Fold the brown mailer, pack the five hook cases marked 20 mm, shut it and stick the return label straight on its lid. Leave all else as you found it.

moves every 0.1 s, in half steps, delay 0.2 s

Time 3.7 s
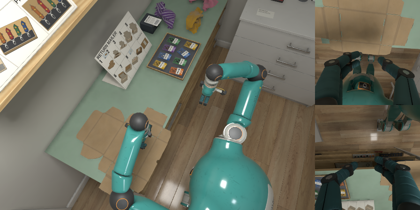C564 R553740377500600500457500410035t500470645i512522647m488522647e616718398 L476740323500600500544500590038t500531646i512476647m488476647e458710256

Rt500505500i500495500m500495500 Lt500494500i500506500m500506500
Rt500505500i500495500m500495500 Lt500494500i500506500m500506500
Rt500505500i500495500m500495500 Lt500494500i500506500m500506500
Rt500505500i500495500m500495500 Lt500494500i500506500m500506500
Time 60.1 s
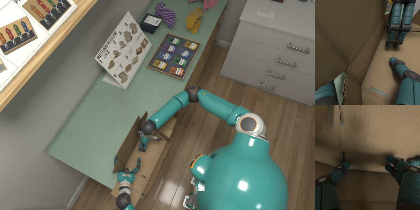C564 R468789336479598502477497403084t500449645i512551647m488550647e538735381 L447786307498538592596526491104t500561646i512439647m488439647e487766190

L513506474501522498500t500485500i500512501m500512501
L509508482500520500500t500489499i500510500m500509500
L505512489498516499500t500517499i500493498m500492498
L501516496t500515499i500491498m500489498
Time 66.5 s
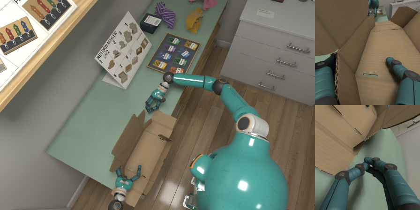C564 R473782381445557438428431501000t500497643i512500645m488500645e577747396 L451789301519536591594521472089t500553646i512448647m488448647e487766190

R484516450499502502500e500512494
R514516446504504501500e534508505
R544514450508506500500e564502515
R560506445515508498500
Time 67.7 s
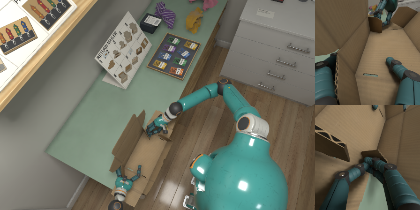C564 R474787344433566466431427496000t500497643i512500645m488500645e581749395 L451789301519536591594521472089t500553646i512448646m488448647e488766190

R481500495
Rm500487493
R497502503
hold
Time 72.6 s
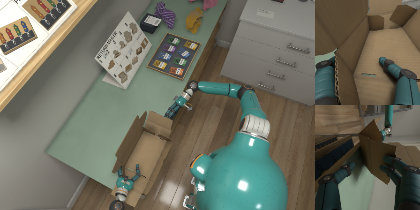C564 R505777366438533429478406475064t500461646i512545645m488538647e614755391 L452790301519536591593522472060t500536645i512458647m488460647e488767189

R499490487477506471500i500504501
R499492487477506471500i500502501 Li500503500
R502494486475506471500t500497500i500502500m500503500
R504494485475506471500i500501500
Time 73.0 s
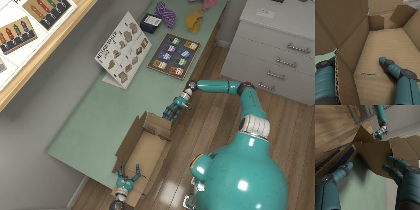C564 R505774363442533426454411496074t500456646i512550646m488543647e613750394 L452790300519536591593523472060t500536645i512458647m488460647e488767189

R504494485477506471500i500501500
R504496486477506471500i500499500e497482510
R506498485477506471500i500498500
R508498484477506471500
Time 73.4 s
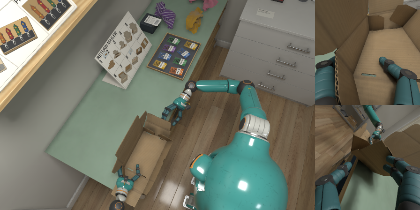C564 R506773359445531423436425515077t500454646i512550646m488545647e612747395 L452790300519536591593523472060t500536645i512457647m488460647e488767189

R508500484478504474500i500497501
R504502491486502482500i500497501
R501500496i500497501
Ri500497500
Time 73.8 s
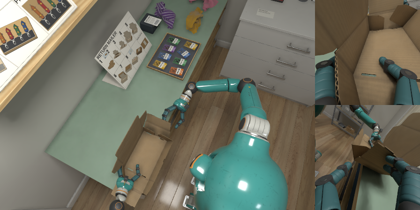C564 R508773356447529420424441528077t500454646i512549646m488545647e612746396 L452790300519536591593523472060t500536645i512457647m488460647e488767189

hold
Lm500501500
Ri500498500 L498518499t500506501i500502500m500499500
L496518501t500507501i500501500m500498500
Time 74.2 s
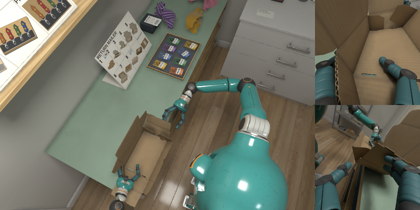C564 R508772356448529420423444530075t500453646i512546647m488545647e612745396 L452790300519536591593523472060t500536645i512457647m488460647e488767189

Ri500499500 L496518501t500508501i500499500
L498518499m500498500
Lt500508501
Lt500509500i500500499
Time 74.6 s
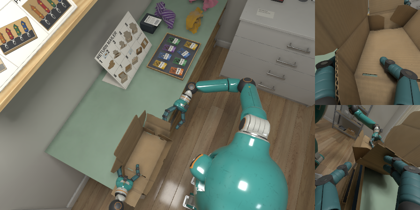C564 R508772356448529420423444530075t500453646i512545647m488545647e612745396 L451789301519536591593522472063t500538645i512457647m488458647e488767190

R499502496498502499500t500495500i500505500m500505500 Lt500509500
R498502475489512501500t500487500i500515500m500513500 Lt500510500
R496502453481522501500t500480500i500526499m500521500 Lt500511500
R496502443477526502500t500483500i500525498m500516500 Lt500511500
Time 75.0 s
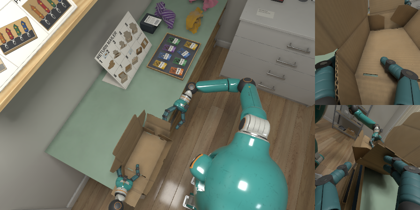C564 R508773355446528420423444532080t500451646i512547647m488548647e614747395 L451789301519536591593522472065t500540645i512457646m488458647e488767190

R496500445478528505500t500496500i500509498m500500499 Lt500512501
R489500447481530508500t500497499i500507498m500502499e532540463
R482500452485530509500t500493500i500510498m500508500 Lt500513501i500499501
R479500472494524509500t500492500m500511500 Lt500513500
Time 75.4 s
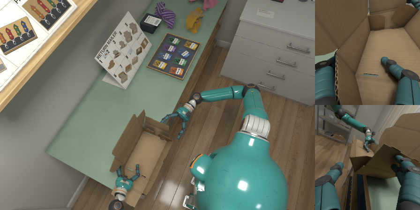C564 R507773343431513429434449555114t500435646i512571645m488562647e622755388 L451789301518536591593523472066t500541645i512457646m488458647e488767190

R477500492504514509500t500502500i500495502m500496500 Lt500514500
R477498502510508509500t500506499i500483503m500496499
R476498504511508507500t500508499i500483502m500489499 Lt500515500i500501500
R479500503511508507500t500500499i500486501m500489500
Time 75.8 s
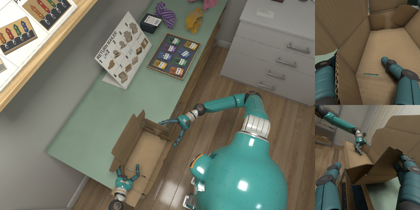C564 R502772338420506440447446565124t500431646i512577645m488566647e622761383 L450789301518536591593523472067t500541645i512456647m488458647e488767190

R481500503513506505500t500496500i500486501m500488500 Lt500515499
R481498501514502502500i500486500m500495500 Lt500516499
R484498500518498496500m500495500 Li500501500
R486498492521488489500i500494500m500496500 Lt500516499
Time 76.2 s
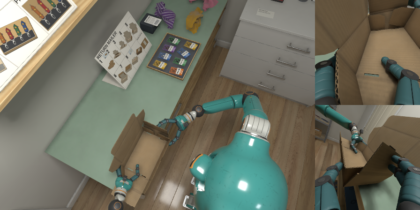C564 R498772339417507445453439563109t500432645i512561646m488555647e620761384 L450789301518536591593523472068t500542646i512456647m488458647e488767190

R487498486525482484500t500509502i500497501 Lt500516499
R488498484526480480500t500511502i500497501m500497500 Lt500517499
R490498485526482478500t500512501i500494500m500495500
R491498487524488479500t500509500i500494500m500495500e423386540
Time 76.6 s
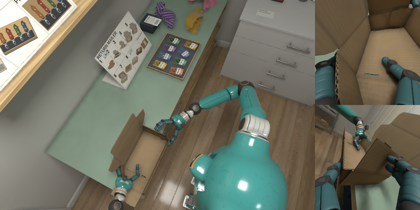C564 R495772337423524440442433547102t500432646i512552646m488550647e606741399 L450789301518536592593523473068t500543645i512457647m488458647e488767190

R492500490524492481500t500508500i500493500m500495500e432400523
R492500490524492479500t500508500i500493500m500494500e437418512 Li500501500
R490500489526492478500t500508500i500493500m500492500e443444504 Li500501499
R489504487529494475500t500510500i500493500m500491500
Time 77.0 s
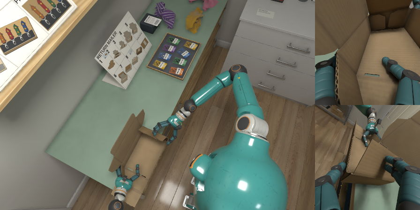C564 R494772335433545441430436531089t500441646i512546646m488547646e591719405 L450789301518536592593523473069t500543645i512457647m488458647e488767190

R488504489526494472500t500511500i500493500m500489500 Lt500516500
R487506488523492469500t500512500i500493500m500488500
R487512488519490466500t500509500m500491500 Li500499500
R488514489518492463500t500505500m500492500 Lt500509501i500503501m500502500
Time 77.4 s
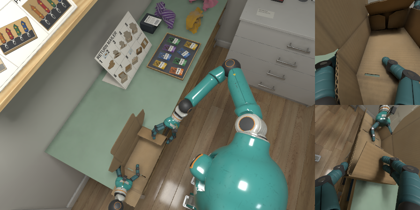C564 R492772334445567449418446517075t500448646i512538646m488542646e580714405 L450789301518536592593523473068t500543645i512458646m488458647e488767190

R488514489516492463500 Lt500502500i500505500m500505499
R490512491516492463500t500503500m500496500 Lt500501500
R493506494517492465500t500501500i500506500m500503500 Lt500497500i500509500m500507500
R495500495519490466500t500498500i500513501m500511501 Lt500496500i500511500m500507500
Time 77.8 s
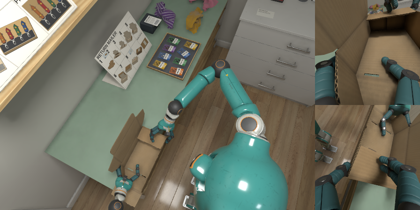C564 R490774332464582456407464508067t500451646i512534646m488537646e569712402 L450789301518536591593523472065t500541645i512459646m488459647e488767190

R497492497518490463500t500496500i500516500m500515500 Lt500498500i500510500
R498488499518490463500m500514500 Lt500500501i500507500m500503500
R499490502519488468500m500510500 Lt500501500i500506499m500502500
R499494504519484476500m500507500 Lt500502500i500505499
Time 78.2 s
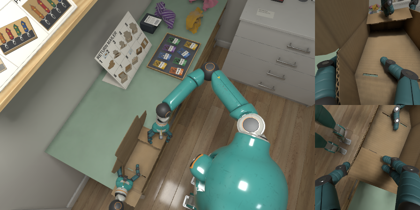C564 R490773332492594468400491499081t500449646i512547647m488547647e551707395 L451789301518536591593522472059t500539645i512461647m488464646e488767190

R497498505517476490500 Lm500501500
R496502509515468500500 Li500504500
R493502513514464504500 Lt500503501
R492502514513464505500m500501500
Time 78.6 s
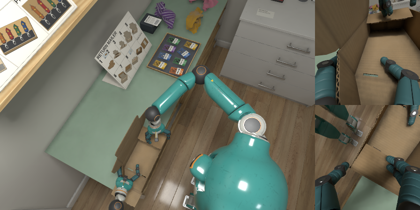C564 R490772334508598481401505484088t500447646i512551646m488554646e543705389 L451789301518536591593522472060t500540645i512461647m488464647e488767190

R490504516513466505500m500499500e488488491 Li500504500
R490504516513466505500e488488491
R488504513513466505500e490492491
R489506512508466510500t500501500i500499500e497496497
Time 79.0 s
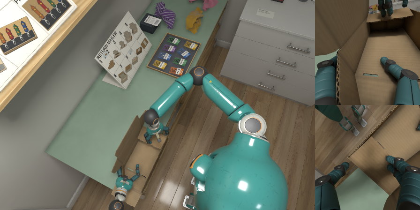C564 R488772337507600493409504459088t500447646i512551646m488554646e540703387 L451789301519536591593522472060t500539645i512461647m488463647e488767190

R487506509499472518500t500505500i500496500m500496500
R488508507490476522500t500511500i500491500m500492501
R488510507487476526500t500519499i500485500m500485500
R486514507487476526500t500517499i500486500m500486500
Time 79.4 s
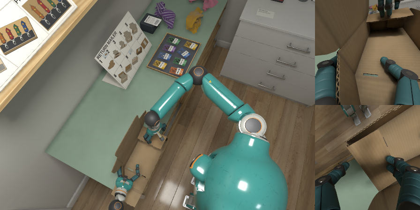C564 R486773339497600498421496439083t500450646i512549646m488552646e543703390 L451789301519536591593522472060t500539645i512461647m488463647e488767190

R486516507487476526500t500519497i500484499m500482499
R484518506490474524500t500497500i500499500m500496500
R484518506492474521500t500492501m500501500 Lm500501500
R480518505501474513500t500497501i500499500m500499500
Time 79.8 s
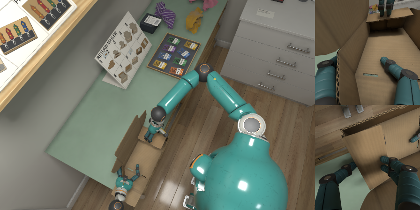C564 R483775341480597486437476426047t500470644i512534646m488534646e551707395 L451789301519536591593522472060t500539645i512461647m488463647e488767190

R480518505514474504500t500503500
R484524504524478496500t500508499i500494500m500494500
R492534506530488487500
R500542508529498483500t500505500i500495500
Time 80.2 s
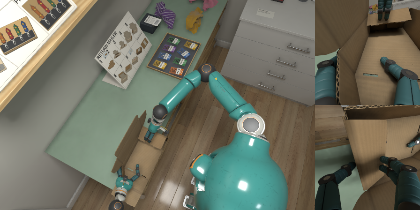C564 R479779342476596486455476414052t500465645i512535646m488534646e549709394 L451789301519536591593522472060t500539645i512461647m488463647e488767190

R502540509521500485500t500504500i500494500m500497500
R502534509512500487500t500504500m500496500
R500524506506500491500t500504500i500495500
R501514504503500495500t500504499i500495499m500496499
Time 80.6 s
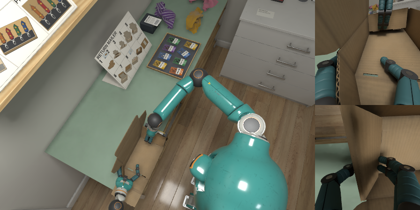C564 R479787343487599502456496410041t500472645i512531646m488530646e540711388 L451789301519536591593522472060t500539645i512461647m488463647e488767190

R501508504t500504499i500495499m500496499
R501504504t500504499i500495499m500495499
Ri500495500
Rt500502500
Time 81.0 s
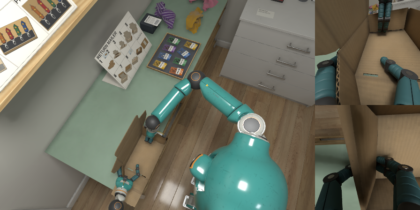C564 R479789344490599505456500410033t500476644i512527646m488526646e540712387 L451789301519536591593522472060t500539645i512461647m488463647e488767190

Rt500502500i500495500m500496500
Rt500503499i500494499m500495499
R501504504t500505499i500493499m500494499
Rt500506499i500493499m500494499
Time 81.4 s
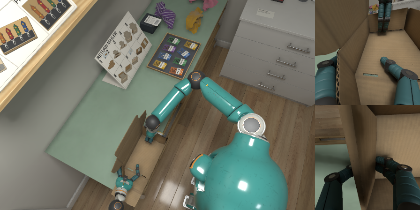C564 R479789344490599504456500410030t500478644i512526646m488525646e540712387 L451789301519536591593522472060t500539645i512461647m488463647e488767190

Rt500506499i500493499m500494499
Rt500507499i500492499m500493499
Rt500508498i500492499m500493499
Rt500509497i500492498m500493498
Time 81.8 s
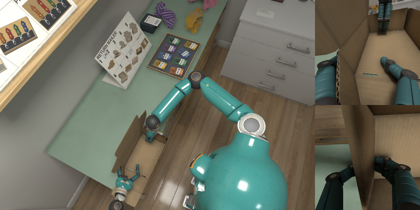C564 R479789345490599505456500410023t500481644i512522646m488521646e540712388 L451789301519536591593522472060t500539645i512461647m488463647e488767190

Rt500510496i500492498m500493498
Rt500511496i500492498m500493498
Rt500508498i500495499m500495499
R499500498t500502500i500499500m500499500
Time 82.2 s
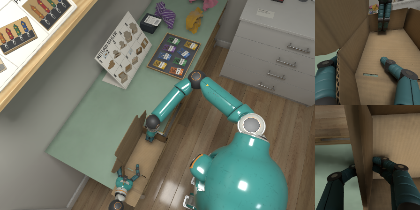C564 R480789345491599505456500410017t500483643i512518645m488517645e540712388 L451789301519536591593522472060t500539645i512461647m488463647e488767190

R499498498t500499500i500502500m500502500
Rt500497500i500503500m500503500
Rt500502500i500499500m500499500
R497502497t500503499i500498500
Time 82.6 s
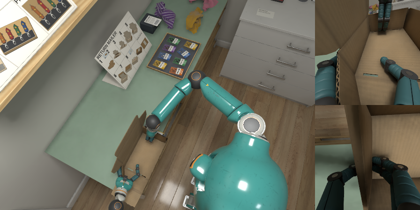C564 R480789345490599505456500410020t500482644i512519645m488518646e540712388 L451789301519536591593522472060t500539645i512461647m488463647e488767190

R497502497t500502500i500499500m500499500
Rt500510497i500494499m500494499
Rt500518492i500489496m500488496
Rt500522490i500486495m500486495
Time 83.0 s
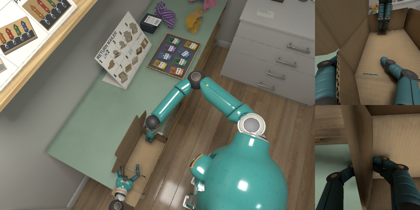C564 R479789345490599505456500410021t500480645i512519645m488518646e540712387 L451789301519536591593522472060t500539645i512461647m488463647e488767190

Rt500522490i500487496m500487495
R497500497i500489497
R497500495t500520491m500491497
Rt500519491
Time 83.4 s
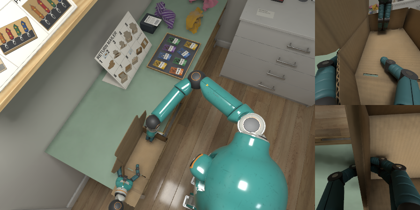C564 R480790346491599505455501410005t500487643i512509643m488509643e540712388 L451789301519536591593522472060t500539645i512461647m488463647e488767190

Ri500494498
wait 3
R494500490508500494500 L502516501
R494500490518500486500e456488462 L502512501
R492500490524500481500 L502498501
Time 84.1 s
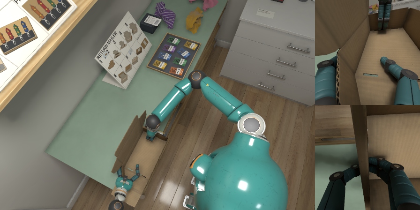C564 R480790346491599506455501411004t500488643i512509643m488509643e539712386 L451789301519536591593522472060t500539645i512461647m488463647e488767190

R492502490524500481500 L501484496497500503500t500504500i500503500m500501500
R494502492524500481500m500493498 L496474484491494496500t500507500i500498500m500495500
R498504493523500483500 L487476470484490490500t500512500i500488500m500486500e482458466
R499508498515500490500t500519490 L479488455485498494500t500514500i500482500m500480500
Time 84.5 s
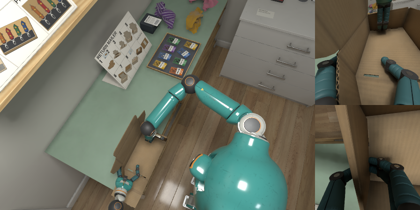C564 R479790345505597522457522413004t500488643i512509643m488509643e528710376 L451787299518538591594522472063t500542646i512462647m488464647e487764187

R500514500 L470500449489510501500t500500499i500496500m500495500
R501518502 L459508444494520509500t500499500i500498500m500498500
R501522502 L453512444496526514500t500492500i500502499m500503499
R501522502 L458512454500528516500t500493500i500503499m500504499
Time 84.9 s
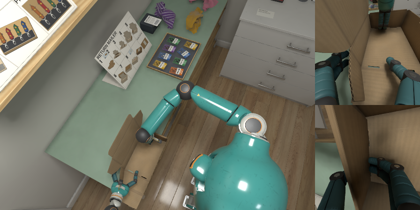C564 R479790344510595530458532415004t500488644i512509643m488509643e526710372 L445785289520547586593517469084t500551645i512450647m488450647e483757184

R501522502t500518491i500492498m500491497 L473512470499526518500t500491500i500508500m500508500
L491510487497516526500t500492500i500512500m500511500
L505508497496506532500t500494500i500512500
L516506500497500534500t500491500i500511500m500511500
